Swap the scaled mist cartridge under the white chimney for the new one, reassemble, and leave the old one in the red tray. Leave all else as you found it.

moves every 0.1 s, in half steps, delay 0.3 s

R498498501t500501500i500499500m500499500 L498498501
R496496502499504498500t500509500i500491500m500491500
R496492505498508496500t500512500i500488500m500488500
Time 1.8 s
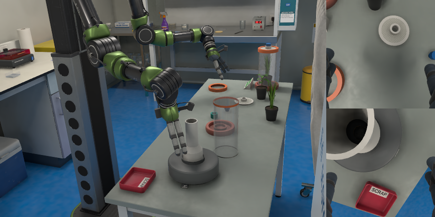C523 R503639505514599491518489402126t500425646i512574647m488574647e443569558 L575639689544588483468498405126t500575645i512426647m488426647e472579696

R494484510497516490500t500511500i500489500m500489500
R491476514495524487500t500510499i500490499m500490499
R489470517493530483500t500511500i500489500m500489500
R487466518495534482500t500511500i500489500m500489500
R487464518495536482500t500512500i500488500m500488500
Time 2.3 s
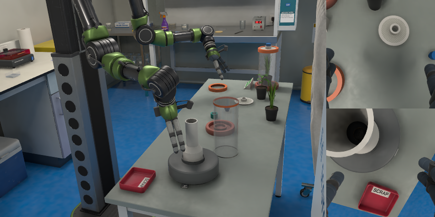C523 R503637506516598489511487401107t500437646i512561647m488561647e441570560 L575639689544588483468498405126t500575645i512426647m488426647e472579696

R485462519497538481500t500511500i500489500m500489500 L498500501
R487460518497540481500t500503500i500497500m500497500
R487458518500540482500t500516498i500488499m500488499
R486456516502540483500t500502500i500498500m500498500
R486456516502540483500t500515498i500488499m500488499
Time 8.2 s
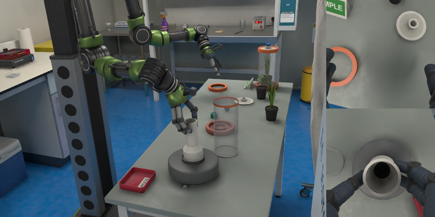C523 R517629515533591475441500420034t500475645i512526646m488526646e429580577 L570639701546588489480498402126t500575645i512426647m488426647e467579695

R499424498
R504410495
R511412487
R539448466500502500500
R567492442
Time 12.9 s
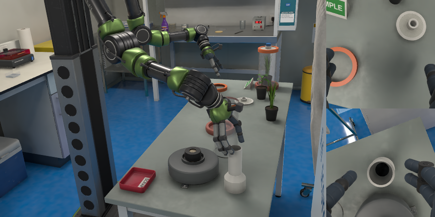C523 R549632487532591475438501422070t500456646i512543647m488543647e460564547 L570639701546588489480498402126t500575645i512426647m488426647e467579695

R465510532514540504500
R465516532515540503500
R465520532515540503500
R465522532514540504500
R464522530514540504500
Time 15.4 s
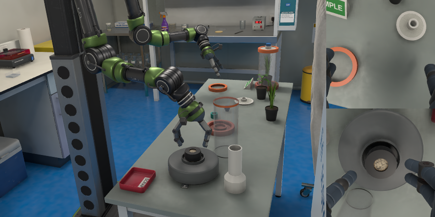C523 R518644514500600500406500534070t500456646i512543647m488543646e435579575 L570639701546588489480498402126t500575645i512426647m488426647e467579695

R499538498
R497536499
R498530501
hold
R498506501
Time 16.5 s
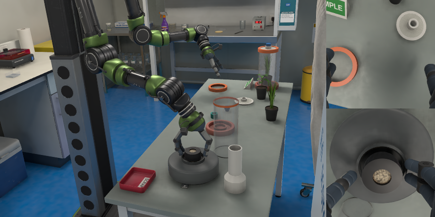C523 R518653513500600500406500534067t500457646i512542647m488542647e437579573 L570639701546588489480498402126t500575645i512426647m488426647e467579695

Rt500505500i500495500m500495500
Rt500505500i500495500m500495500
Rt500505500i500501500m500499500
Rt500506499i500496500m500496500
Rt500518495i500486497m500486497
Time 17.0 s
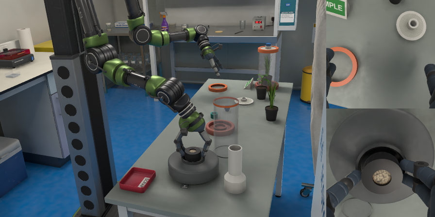C523 R518654514500600500406500534054t500464646i512535647m488535647e437579573 L570639701546588489480498402126t500575645i512426647m488426647e467579695

Rt500529489i500475494m500476494
Rt500533487i500472492m500473492
Rt500533487i500472492m500472492
Rt500532488
Ri500472492
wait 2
R496496500500462500500
R496496500500422500500
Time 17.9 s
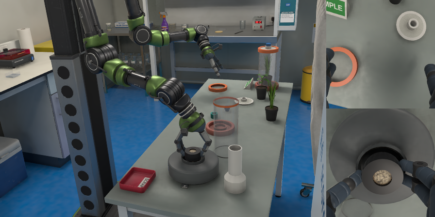C523 R518654514500600501406500533049t500468645i512534646m488534646e437579573 L570639701546588489480498402126t500575645i512426647m488426647e467579695

R496496500499390498500
R497496499499376498500
R497496499501370497500
R496496497502368499500
R498496496502366499500
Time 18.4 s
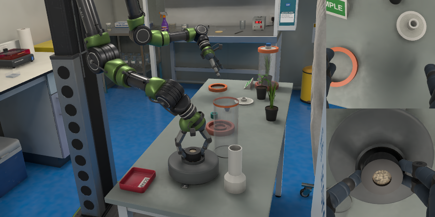C523 R518654514499600500401499488048t500467645i512533646m488533646e439578570 L570639701546588488480498402126t500575645i512426647m488426647e467579695

R498496496502366499500
R498496496502366499500
R498496496502368499500
R500496496500368500500
R500496496501368502500
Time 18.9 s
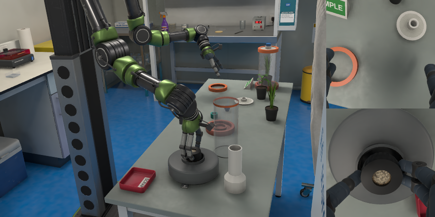C523 R518654514500600499458499409048t500467645i512533646m488533646e451572557 L570639701546588488480498402126t500575645i512426647m488426647e467579695

R500496496501366502500
R500496496501366502500
R500496496500366500500
R501496497500366500500
R501496497498366501500
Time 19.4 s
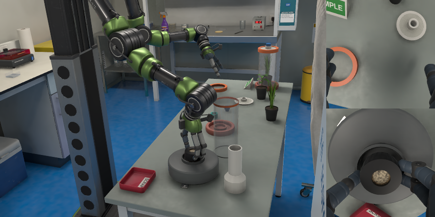C523 R518654514500600500554500416048t500466645i512532646m488532646e465562549 L570639701546588488480498402126t500575645i512426647m488426647e467579695

R501496497498366501500
R501496497498368501500
R501496497498368501500
R501496497498366501500
R501496497497366499500
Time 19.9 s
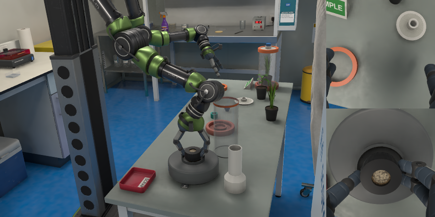C523 R518654514501600501600499502048t500466645i512532646m488532646e468563555 L570639701546588488480498402126t500575645i512426647m488426647e467579695

R502496499497366499500
R502496499497366499500
R502496499497366499500
R502496499499366498500
R502496499499372498500
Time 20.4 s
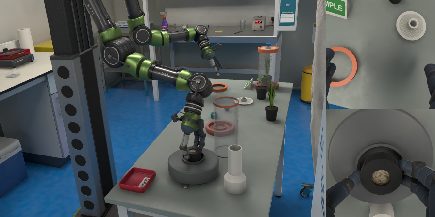C523 R518654514500600501551499586048t500466645i512532646m488532646e455573567 L570639701546588488480498402126t500575645i512426647m488426647e467579695

R500498500499378498500
R500496500498398496500t500519495i500485497m500486497
R500496500498432496500t500502500i500498500m500499500
R500496500499464498500t500499500i500501500m500501500
R500498500499488498500t500497500i500502500m500502500
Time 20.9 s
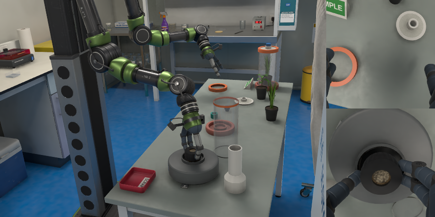C523 R518654514499600501457499590048t500467645i512532646m488532646e440578574 L570639701546588489480498402126t500575645i512426647m488426647e467579695

R498498501500516500500t500496500i500502500m500502500
R498500501500556500500t500493500i500505500m500506500
R498500501501590502500i500506500m500506500
R497500499500614500500i500505500m500505500
R499498498498628501500i500502500m500502500
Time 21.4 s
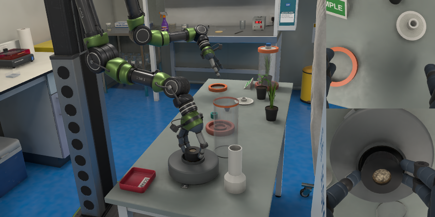C523 R518653514500600500443500582056t500463645i512536647m488536646e437579575 L570639701546588489480498402126t500575645i512426647m488426647e467579695

R499498498498634501500
R499496498498636501500
R499496498498636501500
R497498499501634502500t500500501
R497498499501634502500
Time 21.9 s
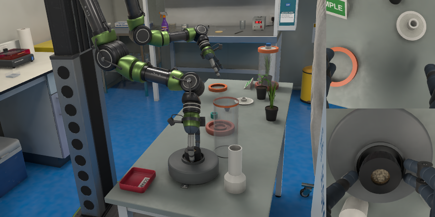C523 R518654514501600501529499596066t500458645i512541647m488541646e448576571 L570639701546588489480498402126t500575645i512426647m488426647e467579695

R497498499501634502500
R497496499501636502500
R497496499501636502500
R496496500501634502500
R496496500500634500500
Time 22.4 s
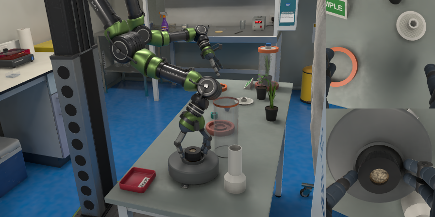C523 R518654514501600500597499524066t500458646i512541647m488541646e464567560 L570639701546588488480498402126t500575645i512426647m488426647e467579695

R496498500502634499500
R496498500502634499500
R498498501502634499500
R496498502502636499500
R496498502502636499500
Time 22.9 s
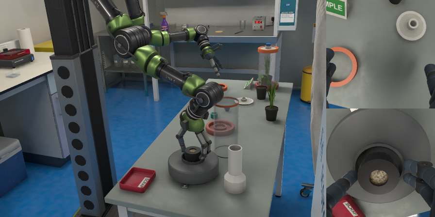C523 R518654513500600499569499428066t500458646i512541647m488541646e469560550 L570639701546588488480498402126t500575645i512426647m488426647e467579695

R496498502502636499500
R497498504500634500500
R497498504500634500500
R497498504499634498500
R496498502499634498500
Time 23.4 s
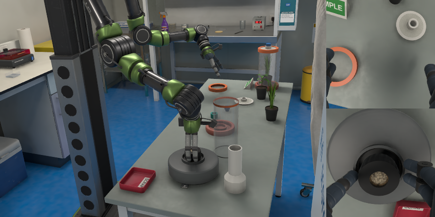C523 R518654513500600500473500404066t500458646i512541647m488541646e456568552 L570639701546588489480498402126t500575645i512426647m488426647e467579695

R496498502499634498500
R498498501499634498500t500504500i500496500m500496500
R499498503499624498500t500505500i500495500m500495500
R501498502498606496500i500495500m500495500
R501498502498568496500t500505500i500495500m500495500
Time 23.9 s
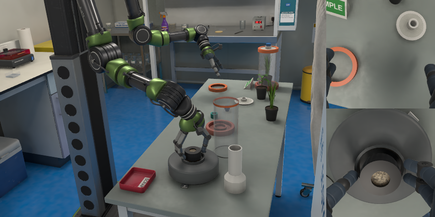C523 R518653513499600500403499475066t500458646i512541647m488541646e442576566 L570639701546588489480498402126t500575645i512426647m488426647e467579695

R500498500499534498500t500505500i500495500m500495500
R500498500t500505500i500495500m500495500
Rt500506500i500499500m500501500
Rt500507498i500495499m500495499
R498500501500492500500t500519494i500485497m500484497
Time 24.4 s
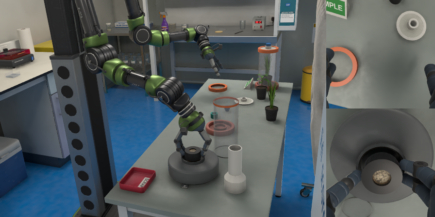C523 R518653513500600500406500534053t500465646i512535647m488536647e436579573 L570639701546588488480498402126t500575645i512426647m488426647e467579695

R496500502500458500500t500530488i500475493m500473493
R496498502500420500500t500532487i500472492m500472492
R496498502500390500500t500533487m500472492
R497498499500374500500m500473493
R497498499501368497500
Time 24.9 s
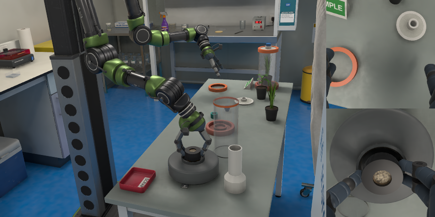C523 R518654513500600500402500521048t500468645i512533646m488534646e437578573 L570639701546588489480498402126t500575645i512426647m488426647e467579695

R497498499502366499500
R496498497502366499500
R496498497502366499500
R498498496502368499500
R498498496501368502500
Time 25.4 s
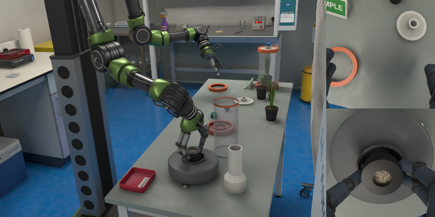C523 R518654514500600499427499432048t500468645i512533646m488534646e445575562 L570639701546588488480498402126t500575645i512426647m488426647e467579695

R498498496501368502500
R498498496501366502500
R500498496501366502500
R500498496501366502500
R500498496501366502500
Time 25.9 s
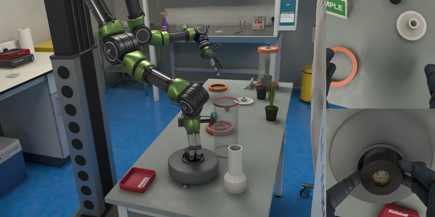C523 R518653514500600499519499402048t500467645i512532646m488533646e460565551 L570639701546588488480498402126t500575645i512426647m488426647e467579695

R500498496500366500500
R500498496500368500500
R500498496498368501500
R502498495498366501500
R503498496498366501500
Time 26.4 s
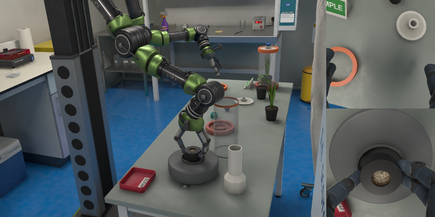C523 R518653514501600501593499464048t500467645i512532646m488533646e470560551 L570639701546588488480498402126t500575645i512426647m488426647e467579695

R503498496497366499500
R503498496497366499500
R503498496497366499500
R504498498497366499500
R502498499497366499500
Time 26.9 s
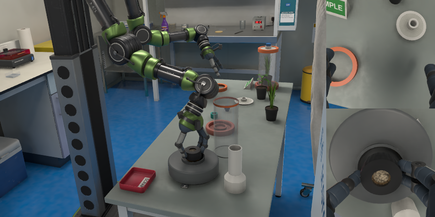C523 R517653514500600501580499560048t500467645i512532646m488533646e462569563 L570639701546588488480498402126t500575645i512426647m488426647e467579695

R502498499499368498500
R502498499499372498500
R502498499498378496500
R502498499498400496500t500518495i500487497m500487497
R502498499498434496500t500499500i500499500m500499500
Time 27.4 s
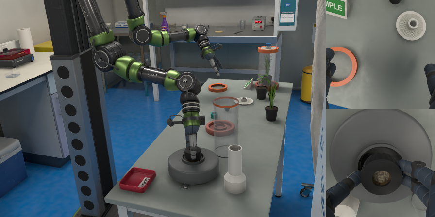C523 R518653514499600501491498600048t500467645i512532646m488533646e445577572 L570639701546588489480498402126t500575645i512426647m488426647e467579695

R500498500498466496500t500498500i500501500m500501500
R501498502499488498500t500497500i500502500m500502500
R501500502500520500500t500497500i500503500m500503500
R498500501500560500500t500493500i500506500m500506500
R498500501500594500500t500494501i500507500
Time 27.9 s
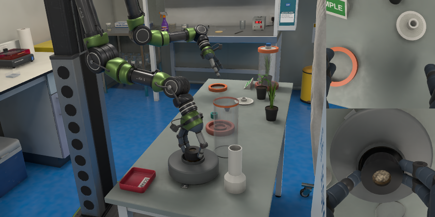C523 R518653513500600500438500578052t500465645i512534646m488535646e437579575 L570639701546588489480498402126t500575645i512426647m488426647e467579695

R500498500500616500500i500505500
R501496497498628501500i500502500
R499496498498634501500
R499498498498634501500
R499498498498634501500
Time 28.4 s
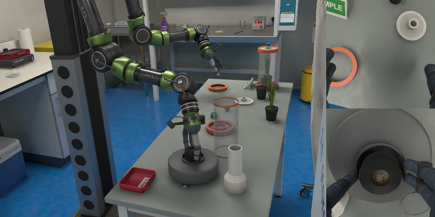C523 R518653514500600501490499599065t500458645i512541646m488541646e442578574 L570639701546588489480498402126t500575645i512426647m488426647e467579695

R499498498498634501500
R497496499501636502500
R497496499501636502500
R497496499501636502500
R497498499501634502500
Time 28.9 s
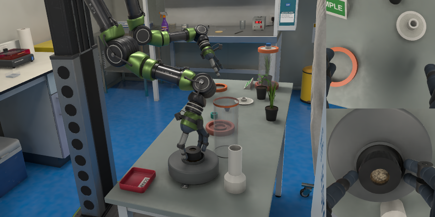C523 R518653514501600500581499559066t500458645i512541646m488541646e458571565 L570639701546588489480498402126t500575645i512426647m488426647e467579695

R496498500500634500500
R496496500500634500500
R496496500502634499500
R496498502502634499500
R496498502502636499500
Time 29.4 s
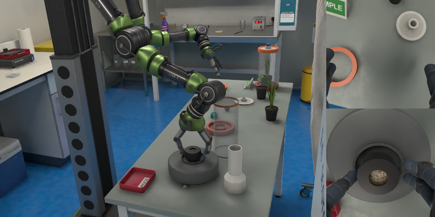C523 R518653513500600499592499460066t500458645i512541646m488541646e470561553 L570639701546588489480498402126t500575645i512426647m488426647e467579695

R496498502502636499500
R498498501502636499500
R496498502502634499500
R496498502502634499500
R496498502502634499500
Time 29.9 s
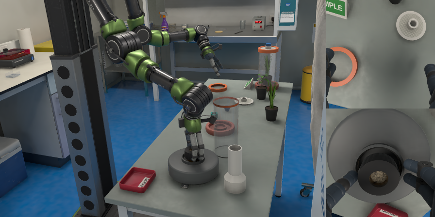C523 R518653513500600499512499401066t500458645i512541646m488541646e462564550 L570639701546588489480498402126t500575645i512426647m488426647e467579695

R497498504499634498500
R497498504499634498500
R497498504499634498500
R498498501499632498500t500505500i500495500m500495500
R498498501499622498500
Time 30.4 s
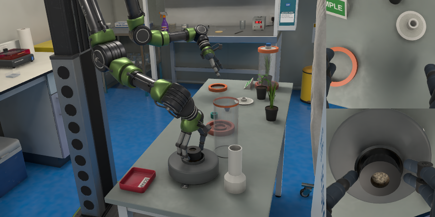C523 R518653513499600500420499439066t500458645i512541646m488541646e447574560 L570639701546588489480498402126t500575645i512426647m488426647e467579695

R501498502499604498500t500505500i500495500m500495500
R503498501499566498500t500505500i500495500m500495500
Rt500505500i500495500m500495500
Rt500505500i500495500m500495500
Rt500501500i500499500m500499500
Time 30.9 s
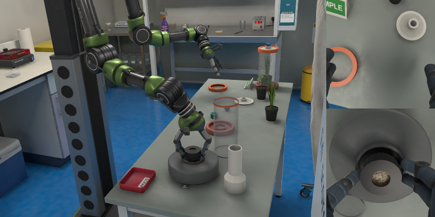C523 R518653513500600501404499527057t500463645i512537646m488537646e437578572 L570639701546588489480498402126t500575645i512426647m488426647e467579695

Rt500513497i500490498m500490498
R498500501500492500500t500525492i500480496m500480496
R496500502500456500500t500534487i500473493m500473493
R496498502500416500500t500532488
R496498502500388500500t500533488i500473493m500473493
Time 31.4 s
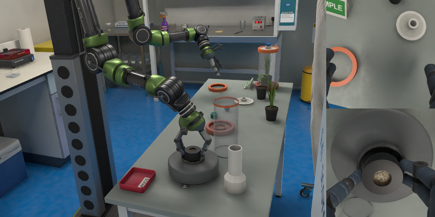C523 R518653513500600500406500533051t500467645i512535646m488535646e437579573 L570639701546588489480498402126t500575645i512426647m488426647e467579695

R496498500499374498500
R497498499501368497500
R497498499502366499500
R496498497502366499500
R496498497502366499500
